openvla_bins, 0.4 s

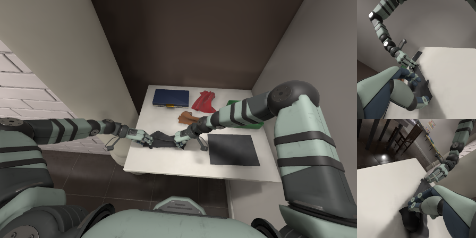R 11 132 696, -1 58 82, -100 -3 1, 0, tips 16 39 105, 22 46 107, 5 39 105, -9 36 47. L -168 126 707, 37 55 75, -93 17 34, 36, tips 12 -16 104, 20 -64 105, 5 -64 105, -8 -34 56. Base. Head 5 54. Camera 670, 0 -58 -81

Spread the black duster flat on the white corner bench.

126 128 128 128 128 128 0 128 128 128 128 128 128 128 128 128 128 128 128 128 128 128 128 128 128 126 128 128 128 128 128 128 128 128 128 128 128 128 128 128 128 128 128
